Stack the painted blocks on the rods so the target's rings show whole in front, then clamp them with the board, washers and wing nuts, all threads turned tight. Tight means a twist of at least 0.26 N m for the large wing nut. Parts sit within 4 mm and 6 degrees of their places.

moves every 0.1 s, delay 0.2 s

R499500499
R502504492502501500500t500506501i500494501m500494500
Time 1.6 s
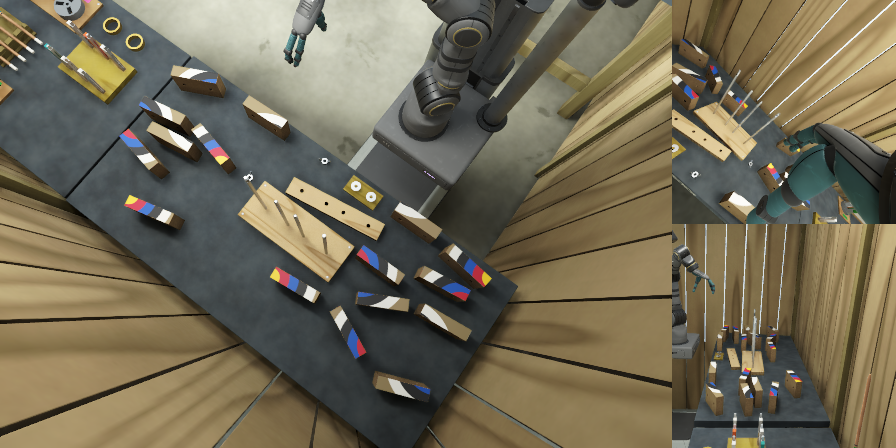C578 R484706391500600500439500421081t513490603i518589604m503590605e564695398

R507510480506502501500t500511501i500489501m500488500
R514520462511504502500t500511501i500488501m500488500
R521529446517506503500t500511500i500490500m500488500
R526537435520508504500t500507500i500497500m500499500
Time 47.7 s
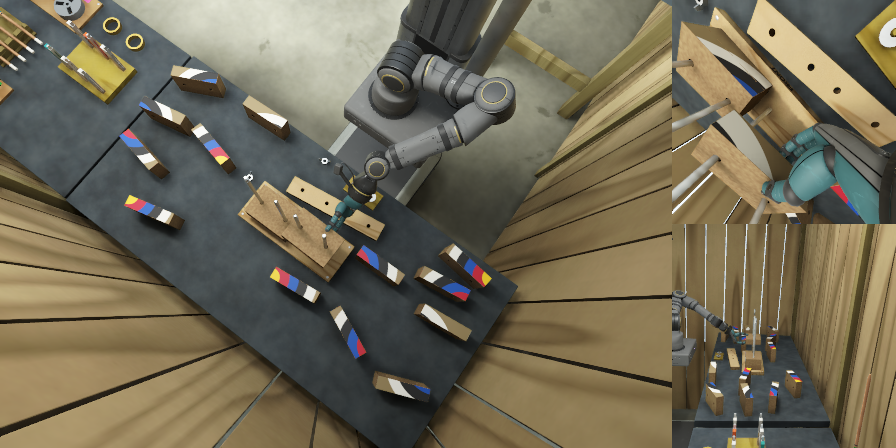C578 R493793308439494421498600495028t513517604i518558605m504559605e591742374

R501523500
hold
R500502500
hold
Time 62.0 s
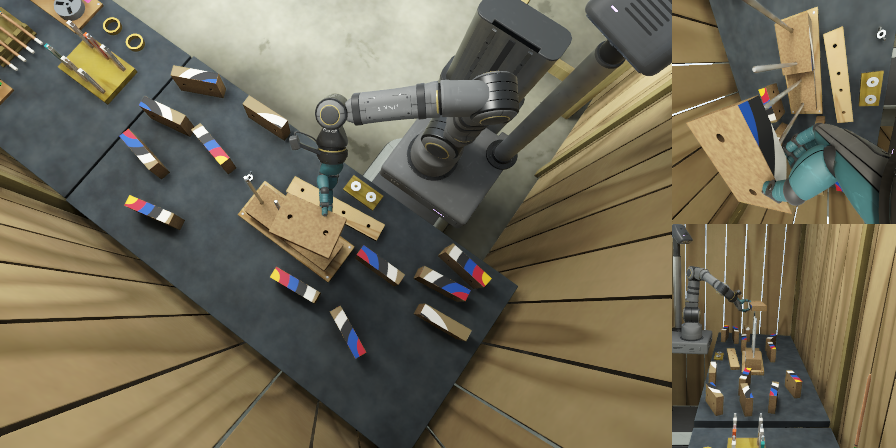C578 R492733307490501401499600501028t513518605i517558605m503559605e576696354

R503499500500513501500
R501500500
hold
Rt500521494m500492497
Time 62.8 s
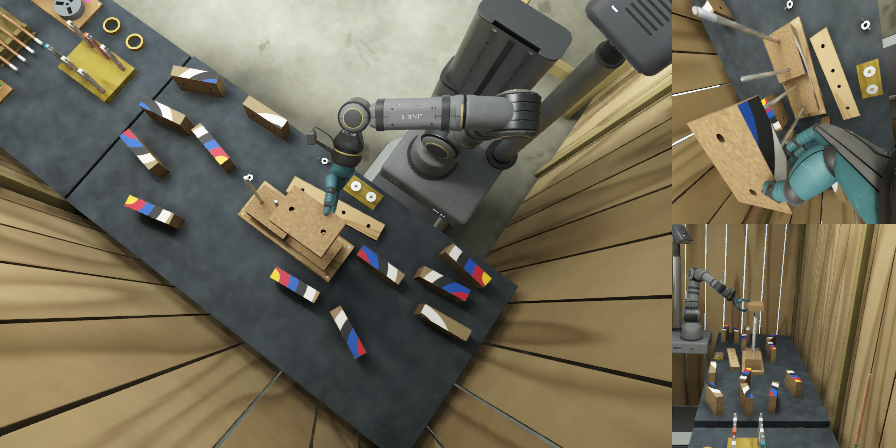C578 R493733307476501403498600501028t513518605i517558605m503558605e585699348

R500511500
R500514500
R500518500
R499521500
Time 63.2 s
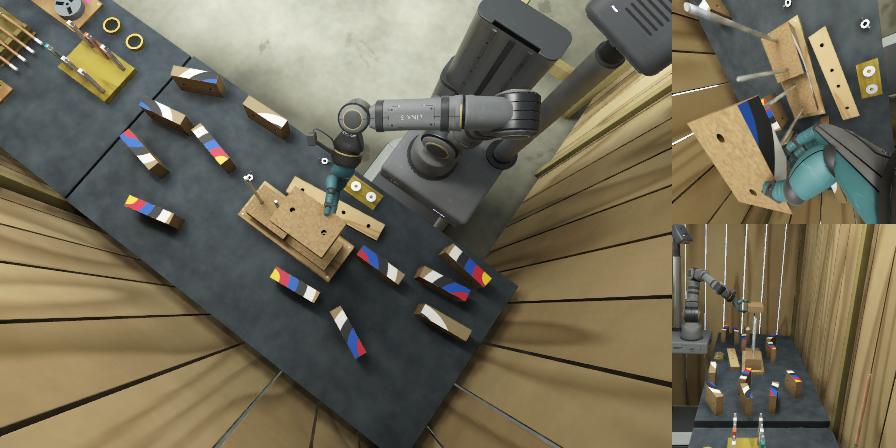C578 R493735307476501403499600501028t513518605i517558605m503558605e585699349

R499523500
R499527500
R500535500
R500546499e484495506
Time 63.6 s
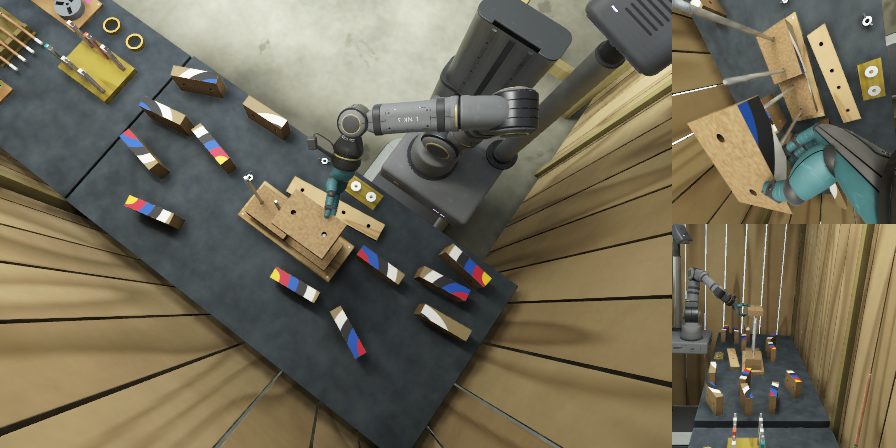C578 R493744307476501403499600501028t513518605i517558605m503558605e583698350

R499558499500498500500e471492513
R499566499500495500500e456491521
R499571500500493500500
R499573500500492500500
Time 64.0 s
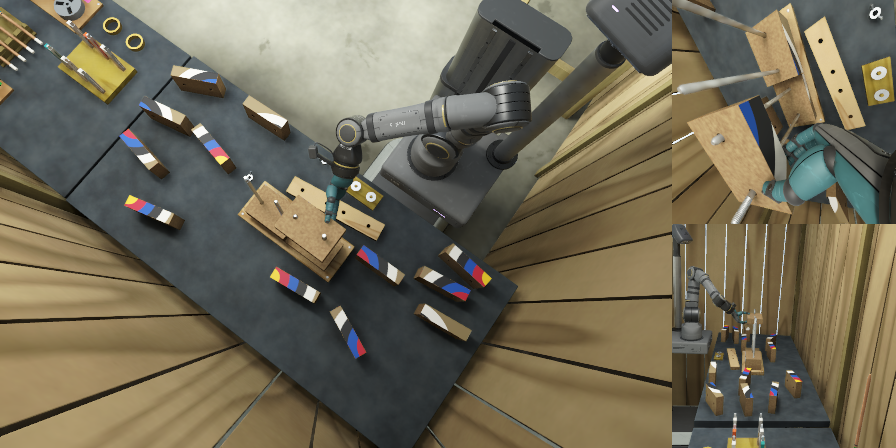C578 R493758307478500402498600501028t513518605i517558605m503558605e576696353

R499573500501492500500
R499573499501492500500
R499569499501492500500
R499563499501492500500
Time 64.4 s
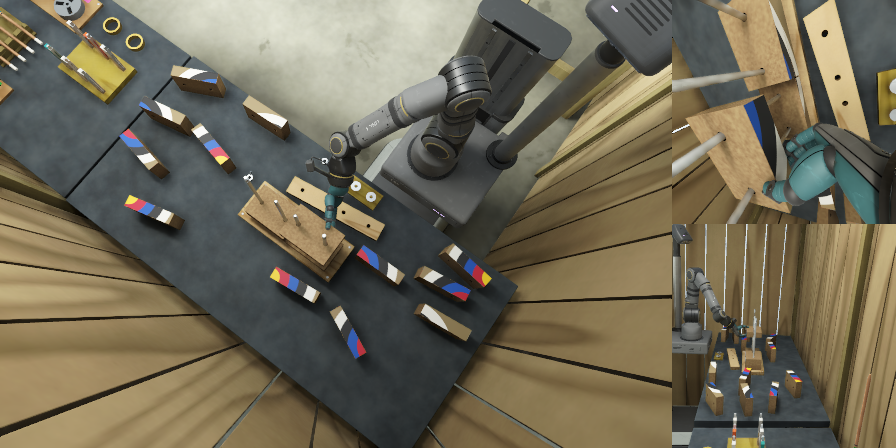C578 R493781307486500401498600501028t512518605i517558605m503559605e553696366

R500544499e451526527
R500525499e473516516
R501510499i500487496e490507507
hold
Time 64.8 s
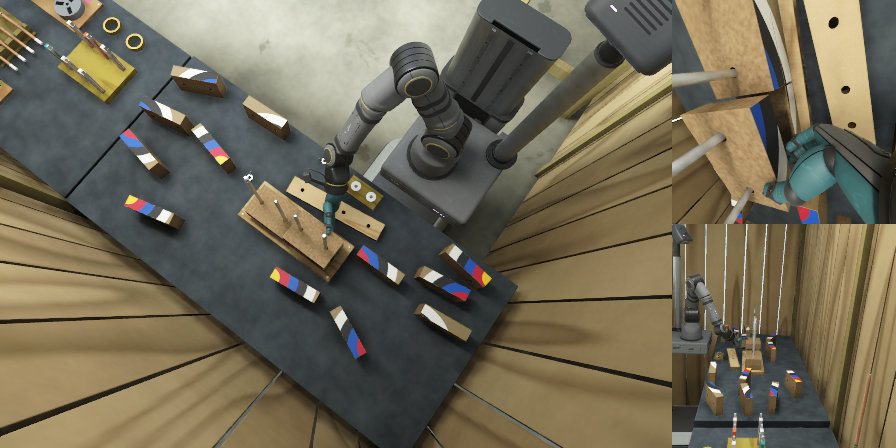C578 R493797307493501400498600501028t511517604i517557605m503559605e535704376

hold
hold
R502500501t501516496i500491498m500494498
R503502503t500506499i500497499m500498499
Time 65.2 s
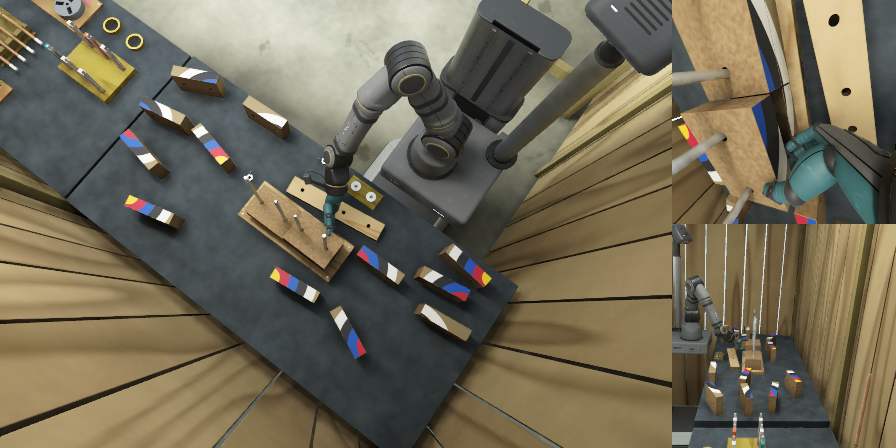C578 R493798307493501400498600501028t511517605i518557605m503558605e535705376

R504502505t499499500i500501500m500501500
R505502506t499499500m500502500
R505503508t498498500i500501500m500502500
R506503508t499498500i500502500m500503500
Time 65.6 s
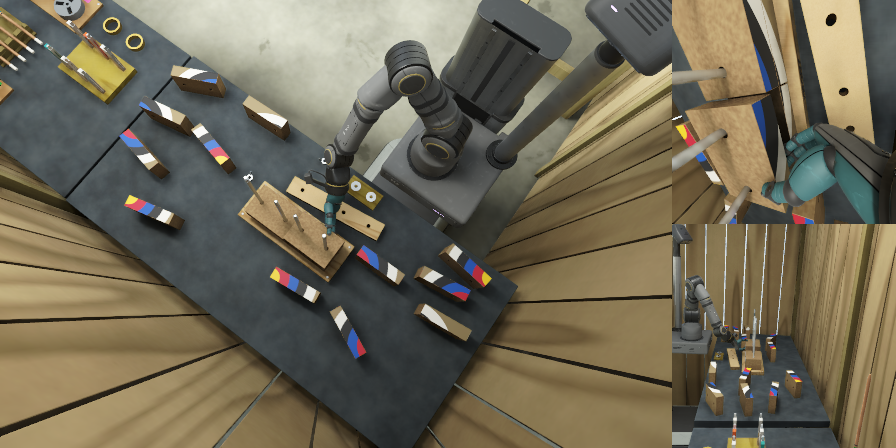C578 R494798308493501400498600501032t512515605i518559605m503560605e535705377

R505504507t499495500i500506500m500506500
R504503506t501491500i500512500m500511500
R505502507i500511500m500510500
R506500508500500499500
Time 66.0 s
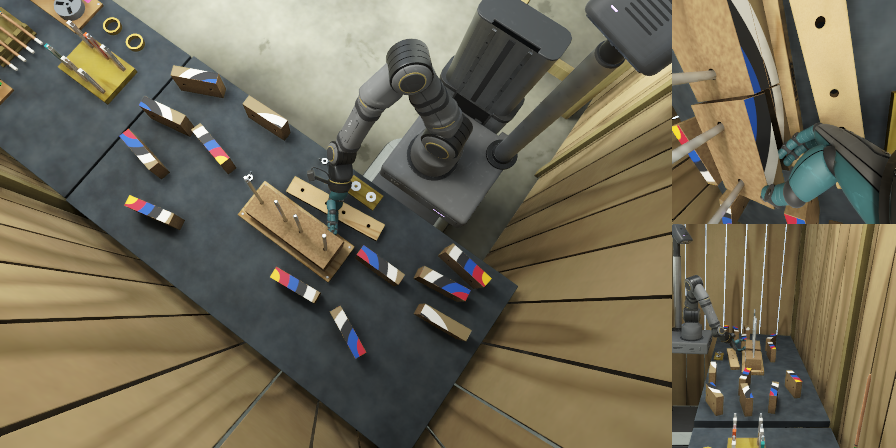C578 R495799310493501400498600501042t511511605i518566605m503566605e535705377

R509494508501502495500
R510488507503505489500
R511482502504510481500
R511478496506514475500
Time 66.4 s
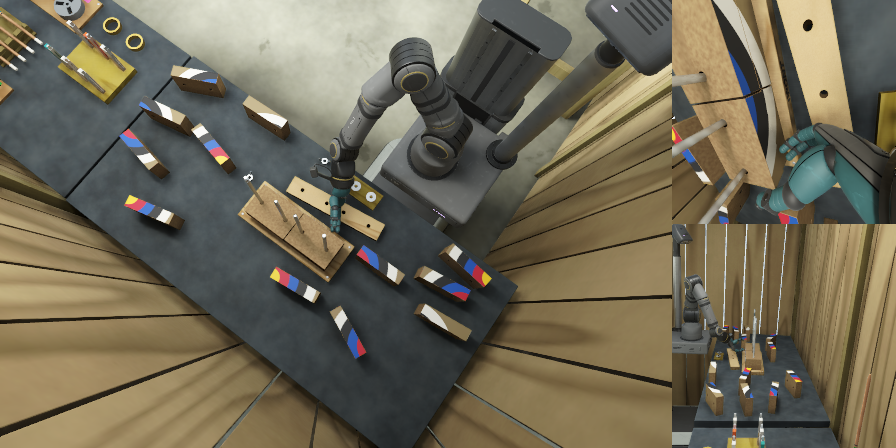C578 R498798313492502400502600502054t512506605i518573605m503572605e538703376

R511476489506517470500
R511476485506520468500
R512475480504522466500
R513474477503525466500t500501500
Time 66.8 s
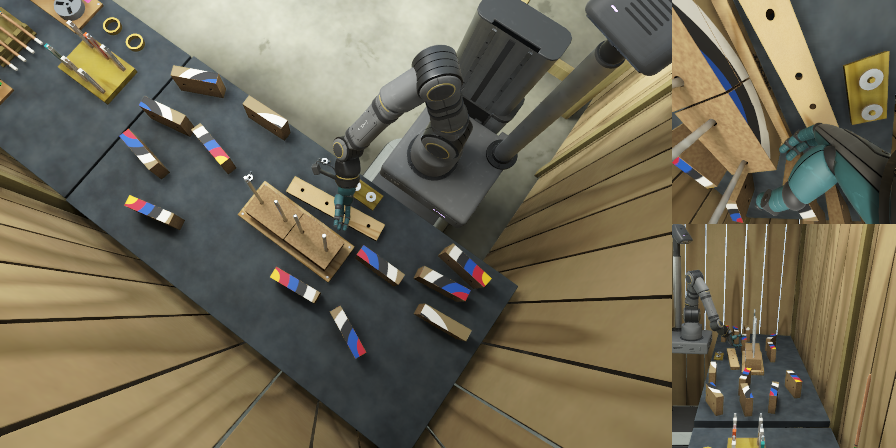C578 R501791311475514404535594505055t512505605i518573605m503572605e551697367

R515472473502528465500
R516472470501530466500
R517471467500532467500
R517471465499533468500
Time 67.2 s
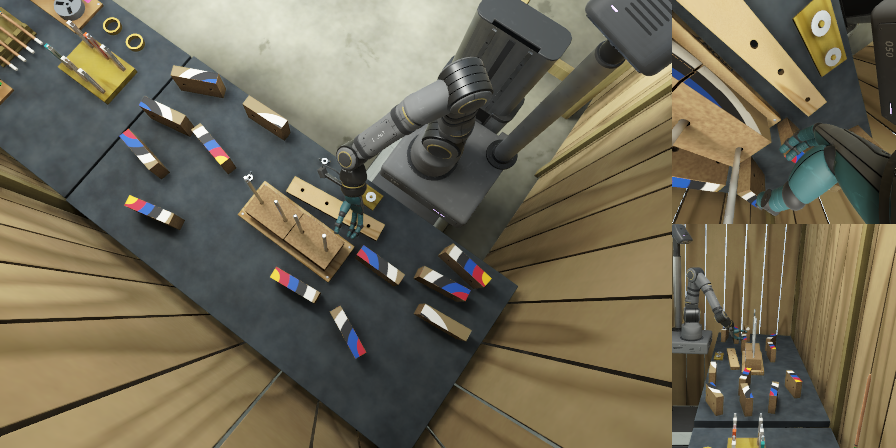C578 R504784304459527413563578494054t512506605i518573605m503572605e564695360

R518471464498535469500e549507482
R518471464498535471500
R519472465498535472500
R519473467497535473500
